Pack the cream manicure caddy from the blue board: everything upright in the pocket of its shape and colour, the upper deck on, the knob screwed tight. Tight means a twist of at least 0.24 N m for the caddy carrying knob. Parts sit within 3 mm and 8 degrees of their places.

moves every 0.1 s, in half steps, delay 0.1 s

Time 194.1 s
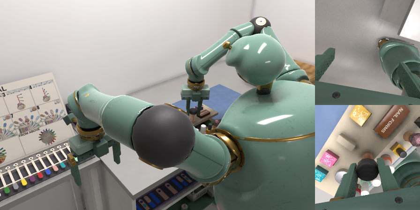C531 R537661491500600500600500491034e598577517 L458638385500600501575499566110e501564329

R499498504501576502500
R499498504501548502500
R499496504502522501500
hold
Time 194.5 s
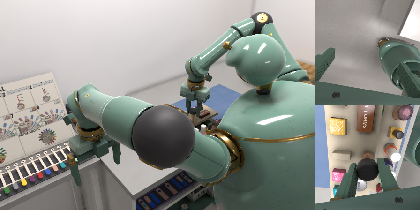C531 R537661491500600499584500446034e597571512 L458638385500600501575499566110e501564329

hold
hold
R499496504502498501513
hold
hold
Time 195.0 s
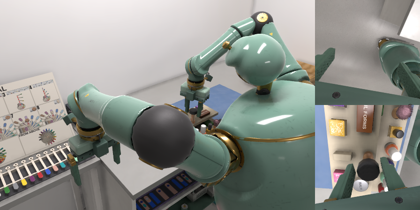C531 R537661491500600500583500445046e597570511 L458638385500600501575499566110e501564329

hold
R501500498500484500500
R501500498500460500500
R502500499502434499500
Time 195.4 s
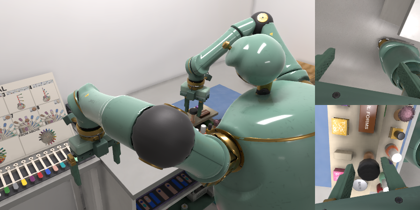C531 R537661491499600500586501448047e597571512 L458638385500600501575499566110e501564329

R500500500502410499500
R499500498499398498500
R500500500499394498500
R502500499502394499500
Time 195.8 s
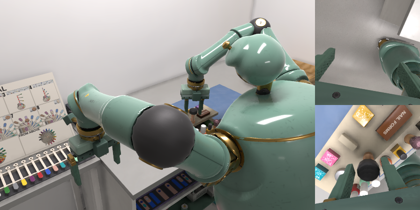C531 R536661491499600500599500515047e599578518 L458638385500600501575499566110e501564329

R502500499502394499500
R501500498502394499500
R500500500502392499500
R500500500499392498500
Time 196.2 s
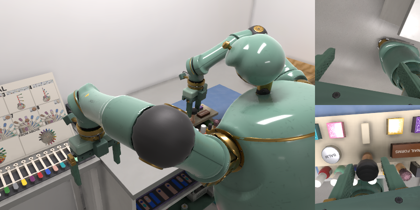C531 R537661491499600501559500580047e599587523 L458638385500600501575499566110e501564329

R502500499499394498500
R502500499502394499500
R501500498502394499500
R499500498501394498500
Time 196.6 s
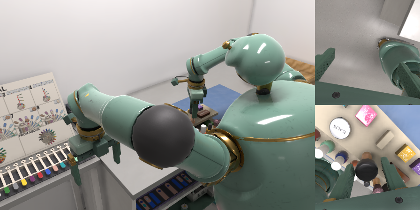C531 R537661491499600501485499599047e600596527 L458638385500600501575499566110e501564329

R500500500501392498500
R500500500500392500500
R502500499500394500500
R502500499502394499500
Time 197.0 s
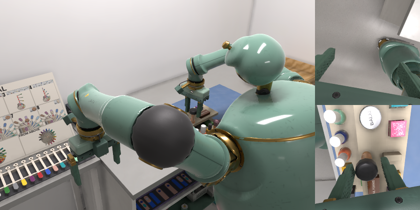C531 R536661491499600500420499560047e599604529 L458638385500600501575499566110e501564329

R501500498502394499500
R499500498502394499500e492546502
R500500500502392499500
R500500500500392500500
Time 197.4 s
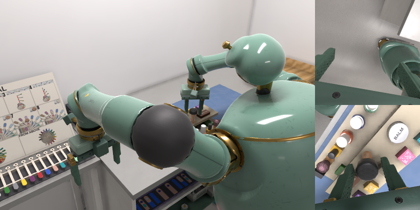C531 R537661491499600501400499496047e598612530 L458638385500600501575499566110e501564329

R502500499499394498500
R502500499502394499500
R501500498502394499500e490544495
R499500498502404499500
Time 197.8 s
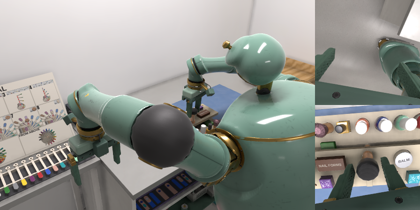C531 R537661491499600500432500427047e597621530 L458638385500600501575499566110e501564329

R500500500500426500500
R500500500500454500500
R502500499500480500500
hold
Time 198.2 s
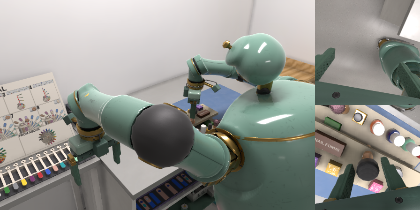C531 R536661491499600500483500402047e595627529 L458638385500600501575499566110e501564329

hold
R500498500500500500460
R500498500500500500460
R500500500502500499465
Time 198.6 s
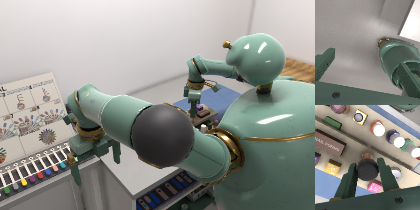C531 R537661491499600500484500401035e595628528 L458638385500600501575499566110e501564329

hold
R500500500500514500500
R500500500500540500500
R500500500500570500500
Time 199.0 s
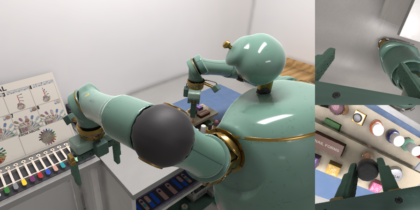C531 R537661491499600500480500402034e595627529 L458638385500600501575499566110e501564329

R500500500500592500500
R500500500500604500500
R500500500500608500500
R500498500501608502500
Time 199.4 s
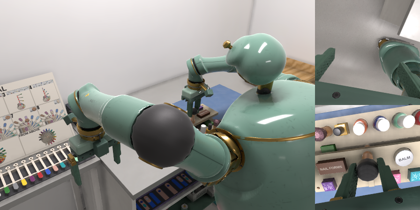C531 R537661491499600500427500432034e597619530 L458638385500600501575499566110e501564329

R500498500501608502500e506462500
R500498500499610502500
R500498500499610502500
R500498500499608502500
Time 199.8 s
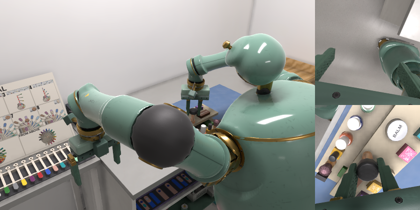C531 R537661491500600501400500504034e598610530 L458638385500600501575499566110e501564329

R500498500501608502500
R498498501501610502500
R498498501501610502500
R498498501501608502500
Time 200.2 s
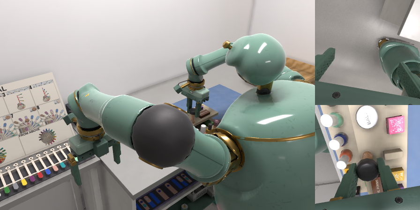C531 R537661491500600500441500581034e599601528 L458638385500600501575499566110e501564329

R499498502501608502500
R499498502501608502500e503464489
R499498502501610502500
R499498502501610502500
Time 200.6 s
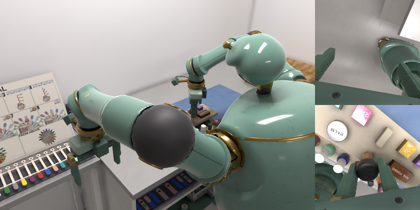C531 R537661491500600500516500599034e599593526 L458638385500600501575499566110e501564329

R499498502501610502500
R499498502501610502500
R501498502500612500500
R502498499498612501500
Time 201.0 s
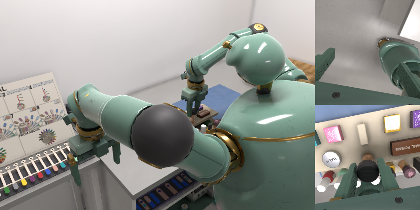C531 R536661491499600501581500559035e599584522 L458638385500600501575499566110e501564329

R500498500499612502500
R499496498501600502500
R499496498500580500500
R499496498500552500500
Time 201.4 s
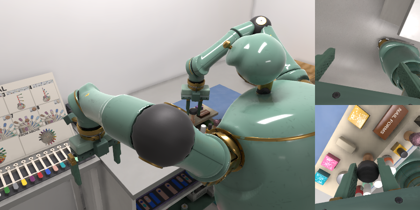C531 R537661491499600501599501489035e598576516 L458638385500600501575499566110e501564329

R498496499501524502500
R498498499501508502500
hold
hold
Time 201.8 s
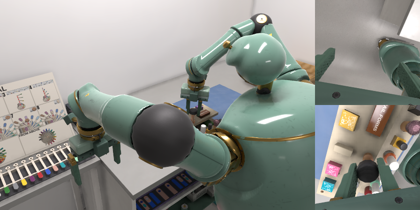C531 R537661491499600501596501474034e597573514 L458638385500600501575499566110e501564329

R498498499498502501531
hold
hold
hold
R502488499
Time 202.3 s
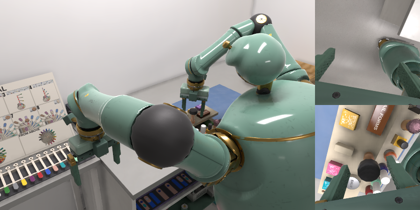C531 R536661491499600500596501473065e597573514 L458638385500600501575499566110e501564329

R502468499
R505446496500496500500
R514426492500490500500
R527424486500482500500
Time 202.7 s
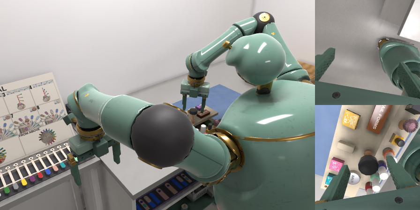C531 R537655491499600500596501474065e600570513 L458638385500600501575499566110e501564329

R541438477500472500500e547490504
R551458470501466498500e545506516
R555474469501462498500
R555482469499460498500
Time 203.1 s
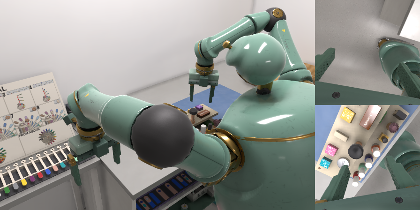C531 R544642487499600501600501491065e610567513 L458638385501600501575499566110e501564329

R555486467499460498500
R555492467499462498500
R553496467499462498500e528518517
R546498473499466498500e521524521
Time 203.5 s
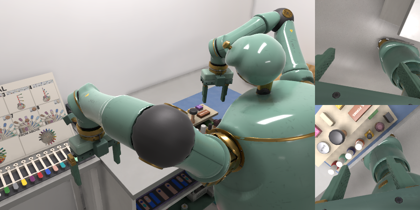C531 R554639481499600501599501516065e618568515 L458638385500600501575499566110e501564329

R536500481499476498500e515516514
R523500487499484498500
hold
R503500497
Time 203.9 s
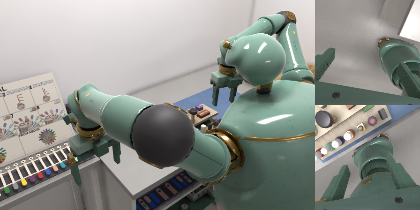C531 R563639476499600500593501537065e622571517 L458638385500600501575499566110e501564329

hold
hold
hold
hold
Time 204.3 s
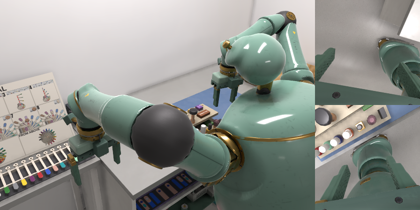C531 R563639476500600500592500538065e622571518 L458638385500600501575499566110e501564329

hold
hold
hold
hold
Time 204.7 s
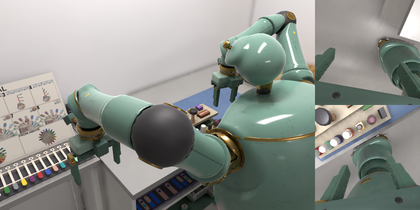C531 R563639476500600500592500538065e622571517 L458638385500600501575499566110e501564329

hold
hold
hold
hold
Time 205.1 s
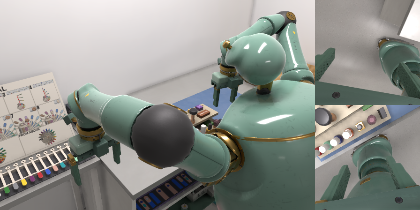C531 R563639476500600500592500538065e622571518 L458638385500600501575499566110e501564329

done
